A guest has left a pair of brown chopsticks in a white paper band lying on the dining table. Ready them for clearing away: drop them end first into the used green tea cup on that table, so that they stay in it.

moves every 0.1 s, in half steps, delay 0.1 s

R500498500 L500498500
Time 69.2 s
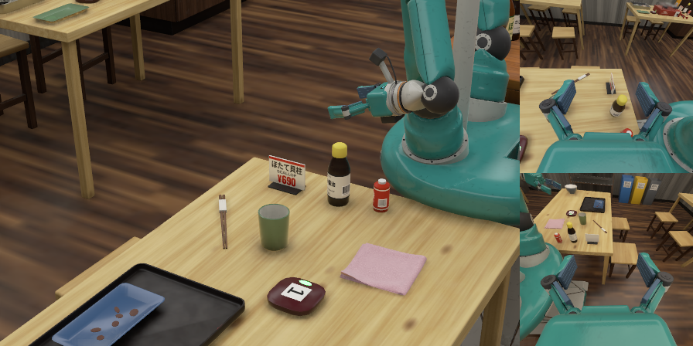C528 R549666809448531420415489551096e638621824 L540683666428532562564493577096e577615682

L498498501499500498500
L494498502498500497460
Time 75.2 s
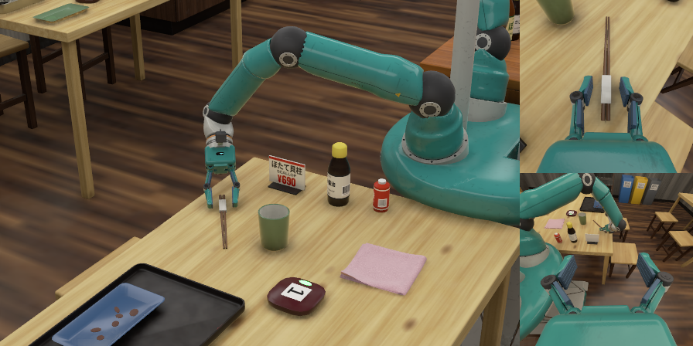C528 R549666809448531420415489551096e638621824 L472753685505559420400500494045e513667706

hold
hold
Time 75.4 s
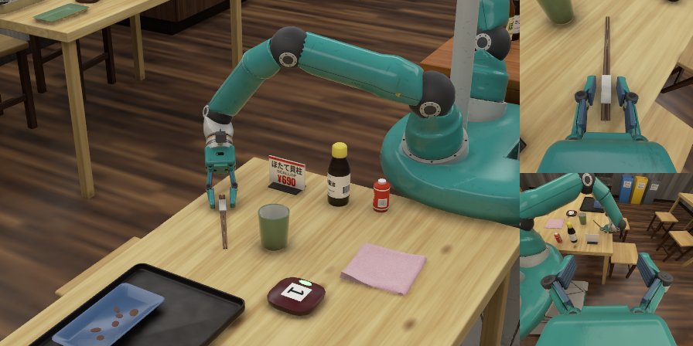C528 R549666809448531420415489551096e638621824 L472753685505559420400500494028e513667706

hold
hold
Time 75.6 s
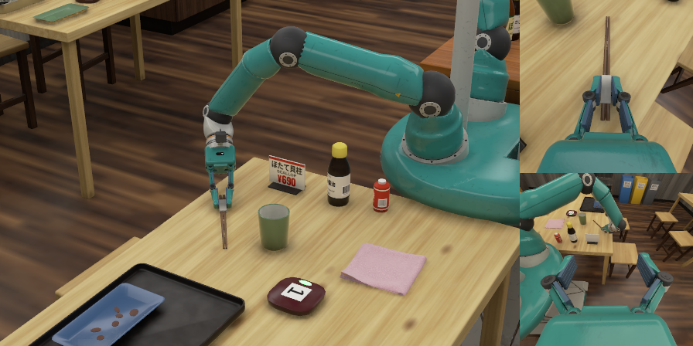C528 R549666809448531420415489551096e638621824 L472753685505559420400500494016e513667706

hold
L502490499
L502478499
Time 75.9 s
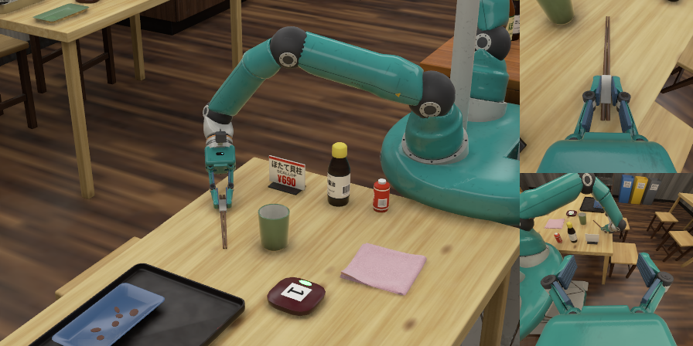C528 R549666809448531420415489551096e638621824 L472752685505559420400500494016e513667706

L503456500500504500500
L506436498502510496500
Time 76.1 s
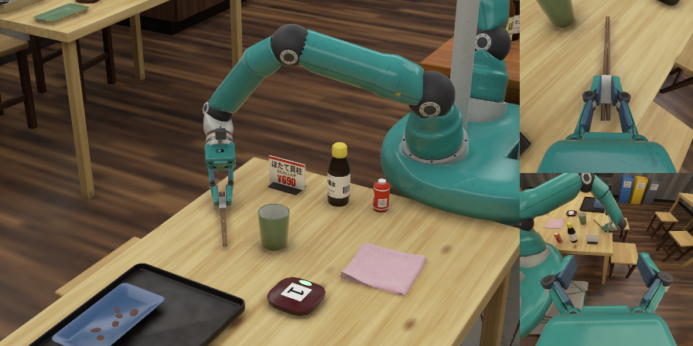C528 R549666809448531420415489551096e638621824 L472749685505559420400500494016e514665706

L508422494502522483500
L511420491500532467500
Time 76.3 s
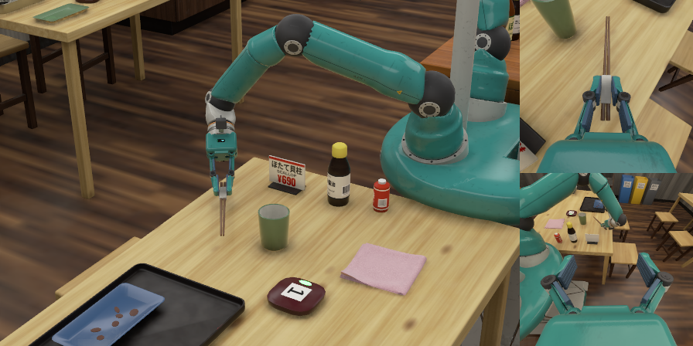C528 R549666809448531420415489551096e638621824 L473742685502560420400503500016e516659705

L513428490498536458500
L514438492497538454500
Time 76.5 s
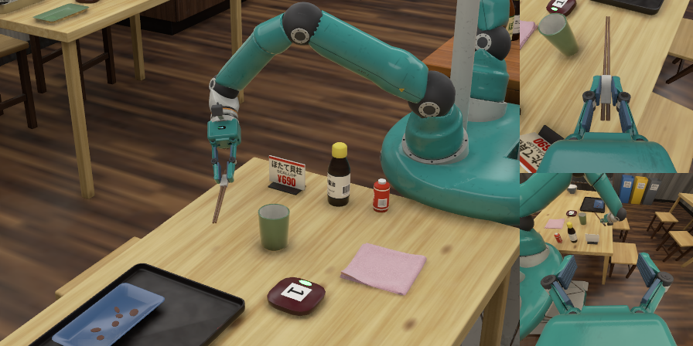C528 R549666809448531420415489551096e638621824 L474733684499560420402517513016e520652703

L514442492496540452500
L514444489496538452500
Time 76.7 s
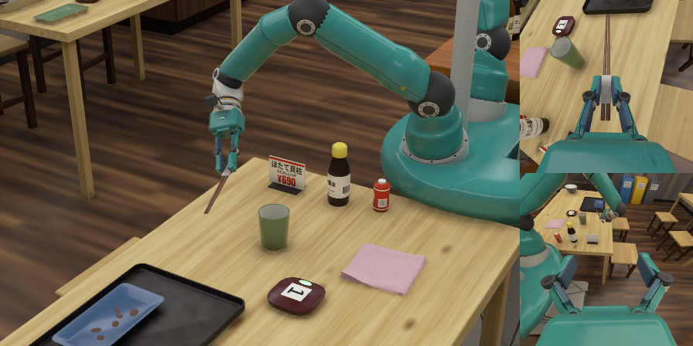C528 R549666809448531420415489551096e638621824 L475727683498559419410534527016e523647702

L517446487495538451500
L520448487495538451500
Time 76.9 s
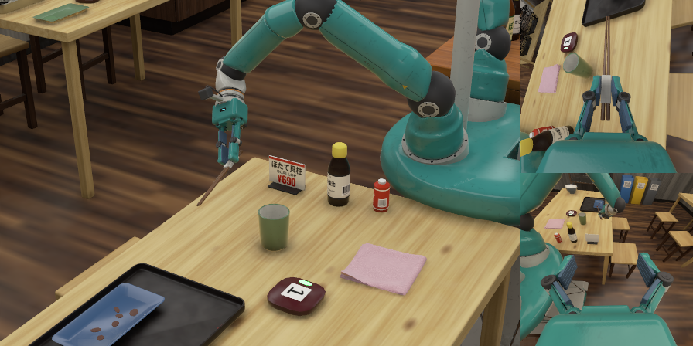C528 R549666809448531420415489551096e638621824 L477721682497558419423550539016e526643700

L520450487495538451500
L520452487495538451500
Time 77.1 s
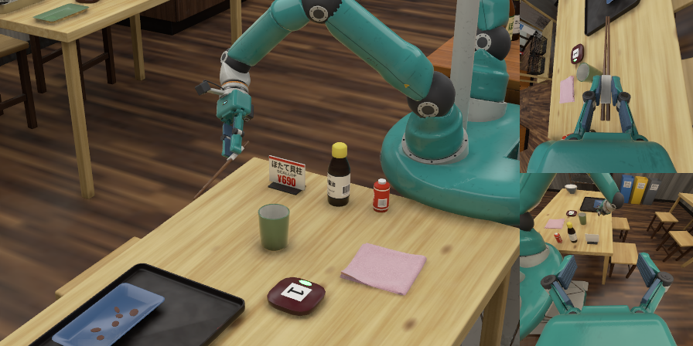C528 R549666809448531420415489551096e638621824 L479715680495558418440564549016e530639699

L522454486495536451500
L523454485494536449500
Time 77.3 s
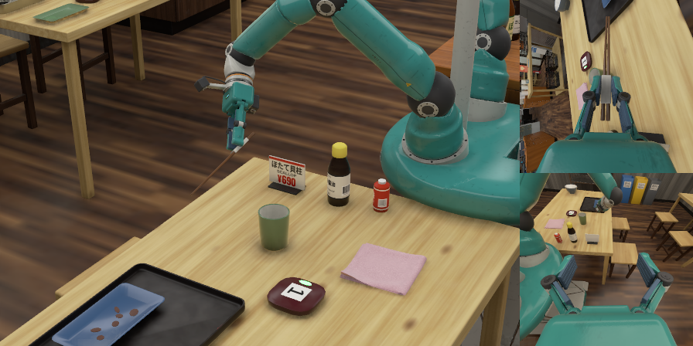C528 R549666809448531420415489551096e638621824 L482710679494557418461574555016e533635697

L523456485494536449500
L523458485494536449500
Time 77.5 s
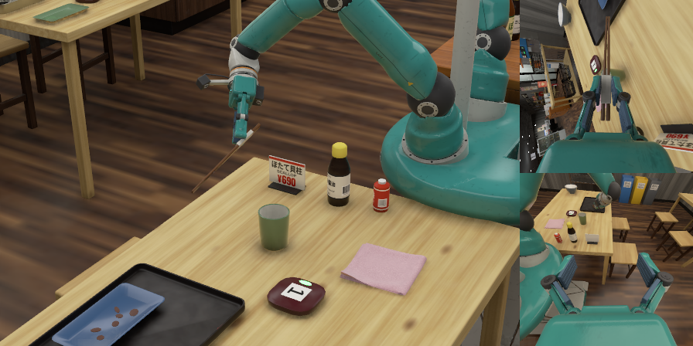C528 R549666809448531420415489551096e638621824 L484706677494556418484581557016e537632695

L525462483494536449500
L525464483493534448500
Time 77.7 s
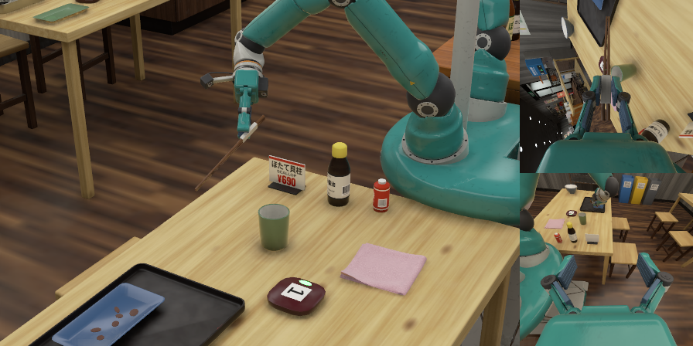C528 R549666809448531420415489551096e638621824 L487701676493556417508583555016e541629693

L525466483493534448500
L525470483494534446500
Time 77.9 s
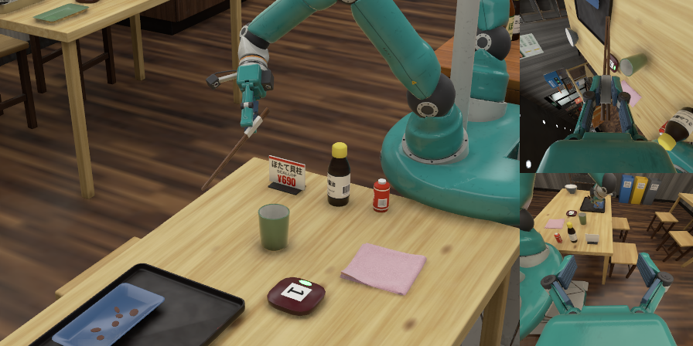C528 R549666809448531420415489551096e638621824 L489698674493555417532580550016e544626691

L525472483494534446500
L525474483491534446500
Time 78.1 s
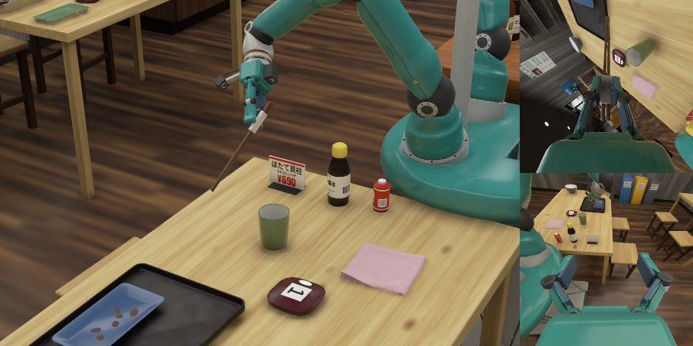C528 R549666809448531420415489551096e638621824 L492695672493555417554572543016e548624690

L525478483491532446500
L523480485493532445500
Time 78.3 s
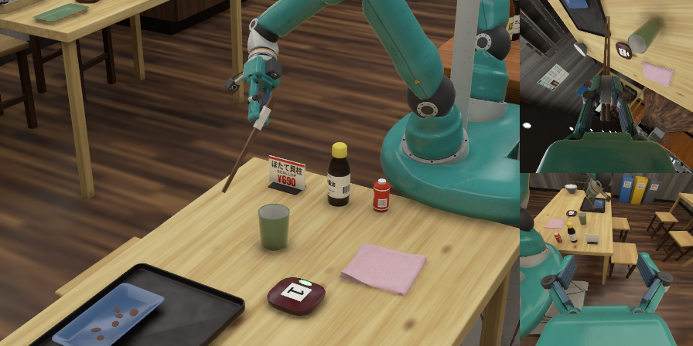C528 R549666809448531420415489551096e638621824 L495692670493553416573561532016e551623688

L522482483493530445500
L521486484491530446500
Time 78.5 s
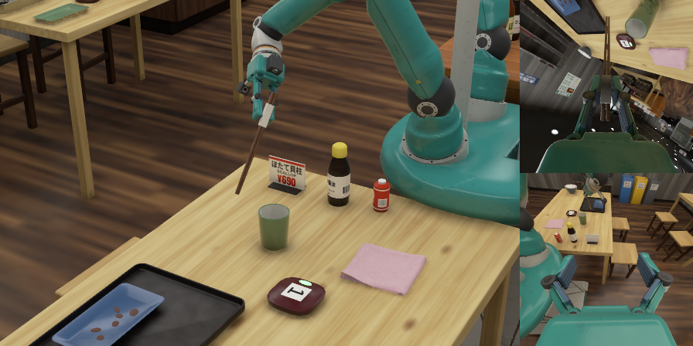C528 R549666809448531420415489551096e638621824 L497690668494553415587544521016e553622687

L520490487494526449500
L517494489496522455500
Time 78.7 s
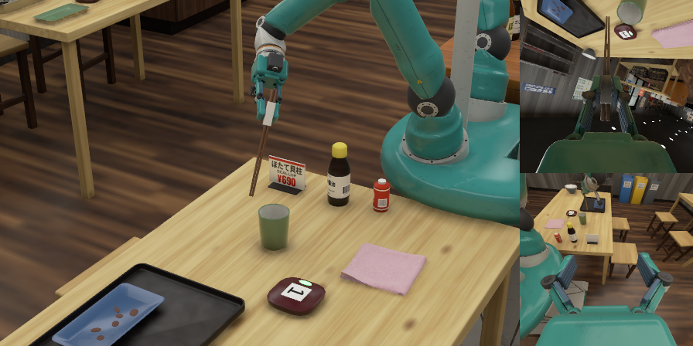C528 R549666809448531420415489551096e638621824 L500689667495551414596526509016e555621686

L514496492496518465500
L510496493496514475500
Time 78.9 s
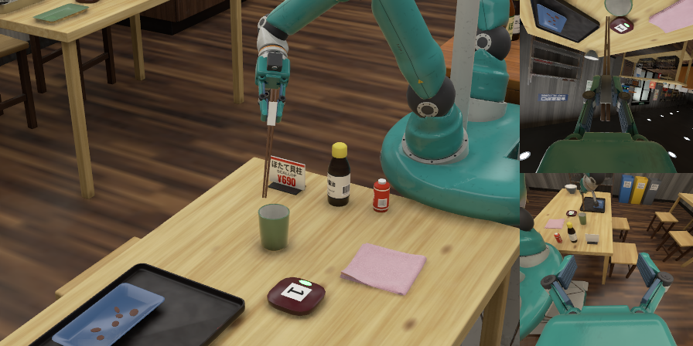C528 R549666809448531420415489551096e638621824 L501689666496551414599510501016e556621685

L505496496498508484500
hold
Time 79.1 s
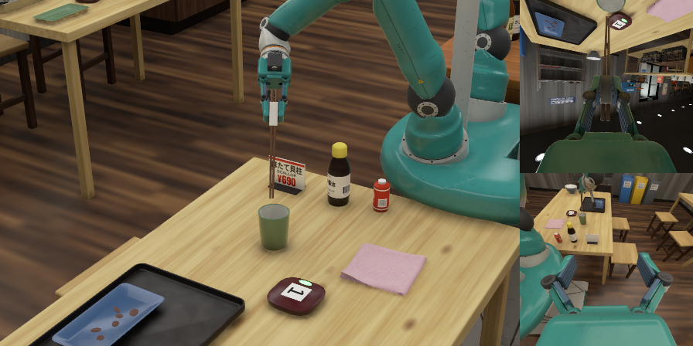C528 R549666809448531420415489551096e638621824 L502689665496550413600502497016e557620685

hold
L502506499500500500500
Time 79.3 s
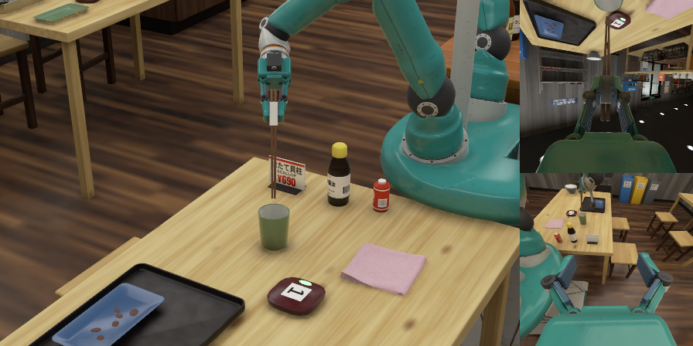C528 R549666809448531420415489551096e638621824 L502689665497550413600500496016e557621685

L502514499
L502530499
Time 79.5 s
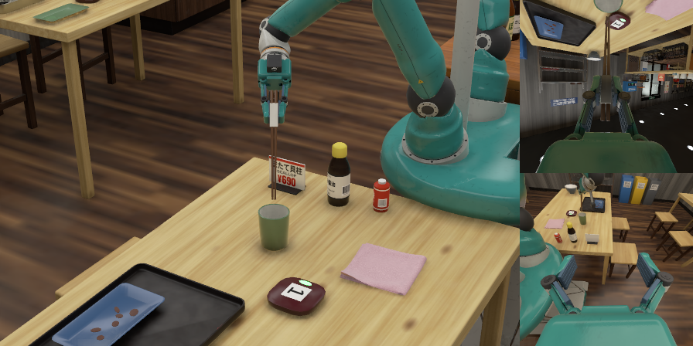C528 R549666809448531420415489551096e638621824 L502689665497550413600500496016e556621685

L502544499
L500550497
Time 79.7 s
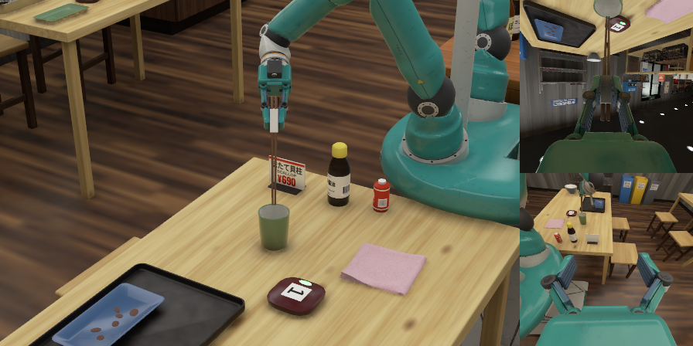C528 R549666809448531420415489551096e638621824 L503694665497550413600500496016e555621686

L501552494
L500552493
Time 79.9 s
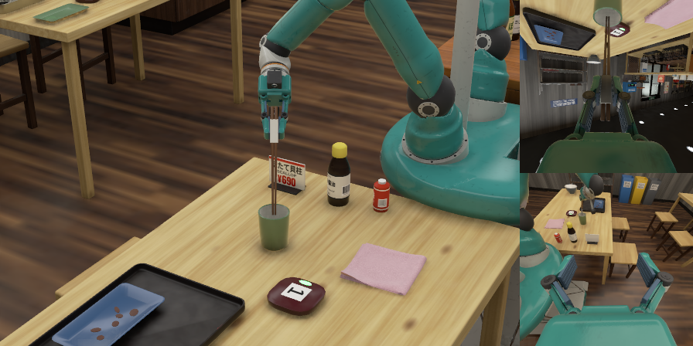C528 R549666809448531420415489551096e638621824 L502700664497549413600500496016e551623686

L501548492
L501542492
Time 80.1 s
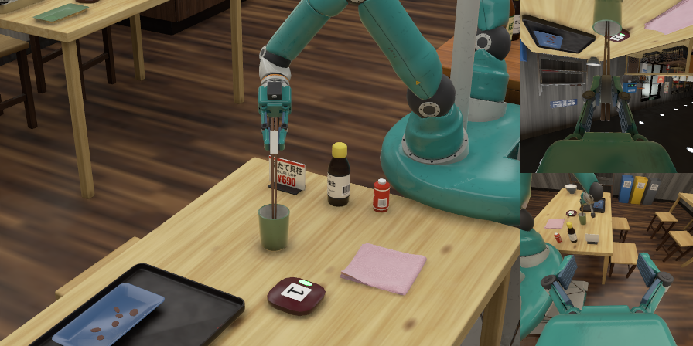C528 R549666809448531420415489551096e638621824 L502706664497549413600500496016e548625687

L501536492
L501530494
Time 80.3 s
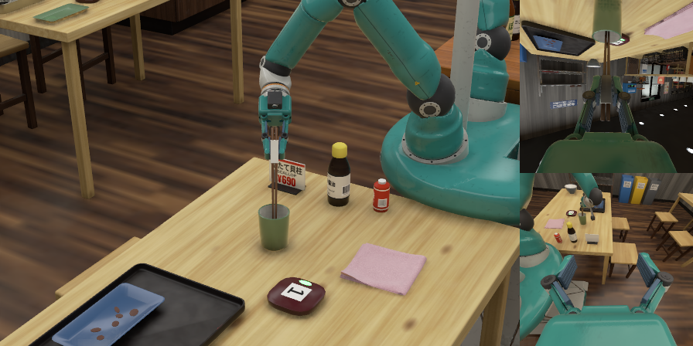C528 R549666809448531420415489551096e638621824 L502711663497549413600500496016e545627687

L501524494
L500514497
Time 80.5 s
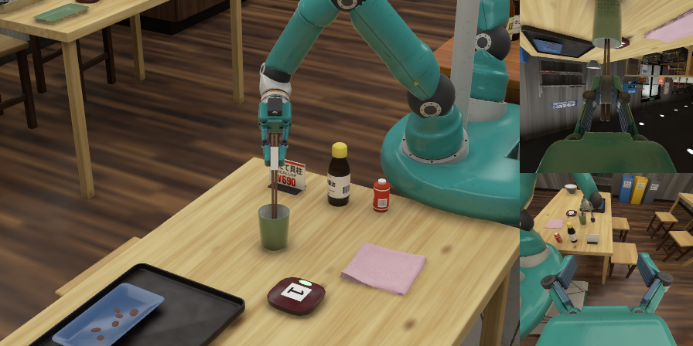C528 R549666809448531420415489551096e638621824 L502714662497549413600500496016e542629687

L499506498
hold
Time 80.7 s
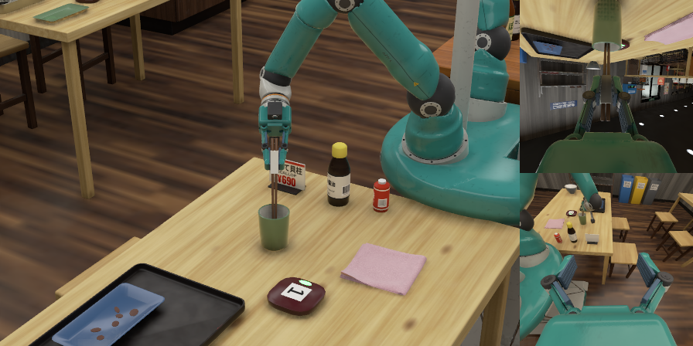C528 R549666809448531420415489551096e638621824 L502716662497550413600500496016e541630687

L502498499
hold
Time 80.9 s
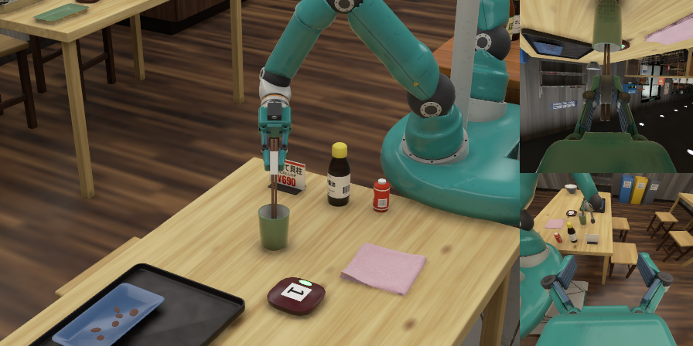C528 R549666809448531420415489551096e638621824 L502716662497550413600500496016e541630687

hold
L500498500500500500540
L500498500500500500540
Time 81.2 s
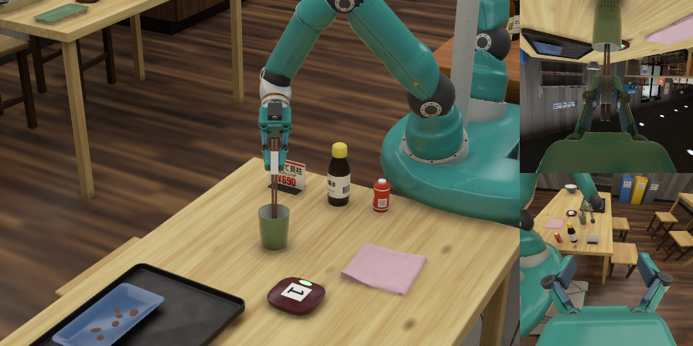C528 R549666809448531420415489551096e638621824 L502716662497550413600500496016e541630687

L500498500500500500540
L502498499500500500540
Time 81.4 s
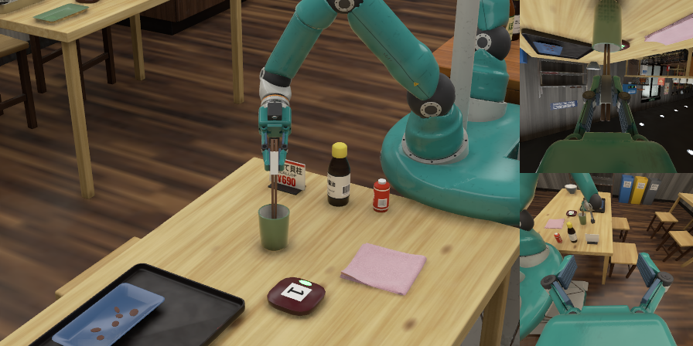C528 R549666809448531420415489551096e638621824 L502716662497550413600500496019e541630687

L502498499500500500540
L500498500500500500529
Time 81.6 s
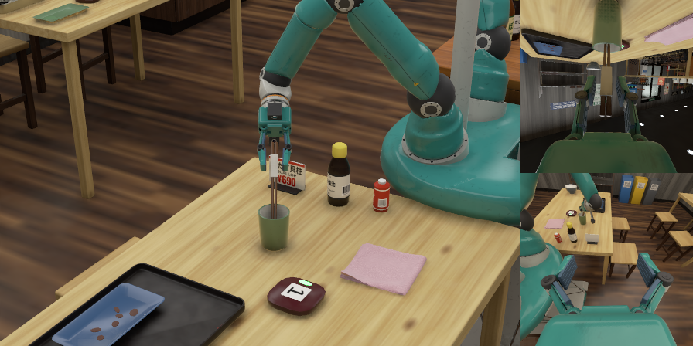C528 R549666809448531420415489551096e638621824 L502716662497550413600500496041e541630687

hold
hold
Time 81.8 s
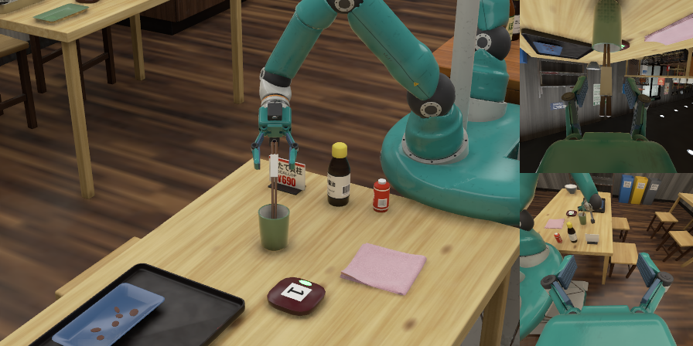C528 R549666809448531420415489551096e638621824 L502716662497550413600500496069e541630687

L502496499
L502492503
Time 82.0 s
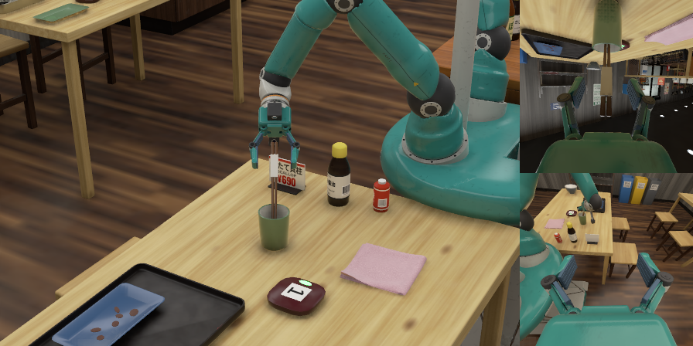C528 R549666809448531420415489551096e638621824 L502716662497550413600500496070e541630687

L502486509
L501474517
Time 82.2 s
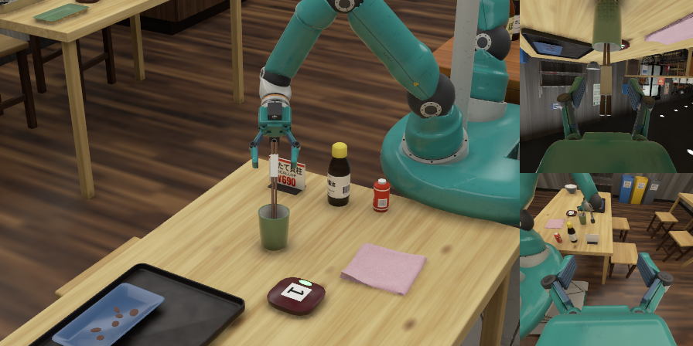C528 R549666809448531420415489551096e638621824 L502715662497550413600500496070e541630687

L501458527
L502444536
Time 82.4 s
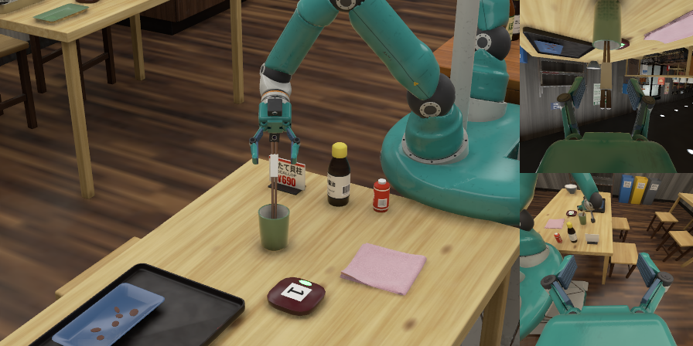C528 R549666809448531420415489551096e638621824 L502713664497550413600500496070e542629688

L503438543
L504436545
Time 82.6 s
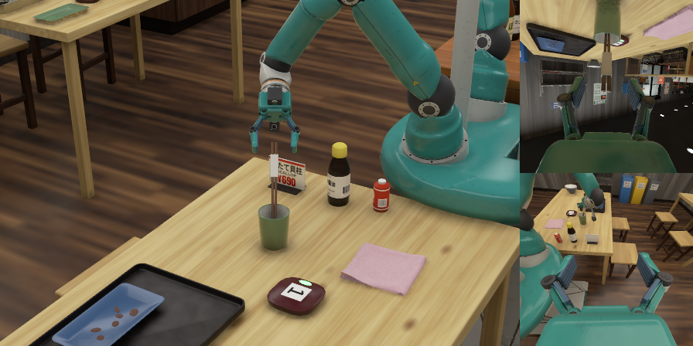C528 R549666809448531420415489551096e638621824 L502707668496550413600500496070e545626689

L503438543
L501442537
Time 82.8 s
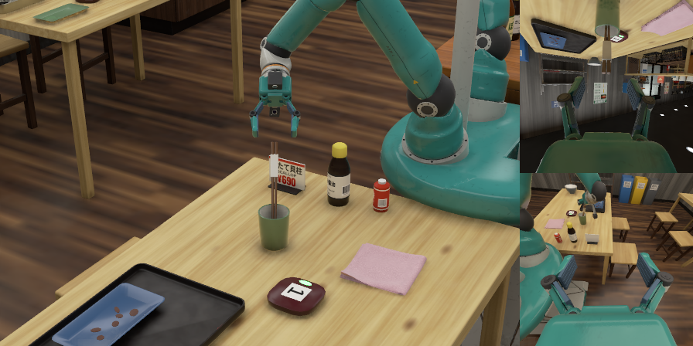C528 R549666809448531420415489551096e638621824 L503700673496550413600500496070e548624690

L502452532
L500468520
